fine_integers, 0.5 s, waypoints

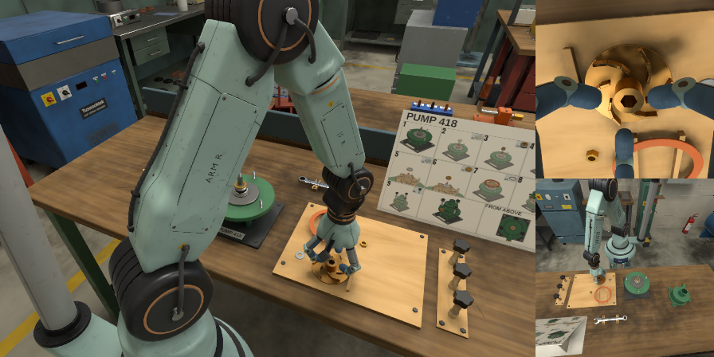R 295 -188 32, 0 0 -100, 55 83 0, 44, tips 0 -30 132, 26 15 132, -26 15 133. Base. Camera -199 -261 653, 71 35 -61, 43 -90 -2
29512,-18779,3162,9082,30047,-57,4375,0,-2997,13244,2619,1478,13236,-2580,1450,13251,0,0,0

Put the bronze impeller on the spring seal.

29318,-18360,1467,10029,29748,-49,4377,0,-2990,13244,2618,1466,13236,-2585,1461,13243,-61,-21,1
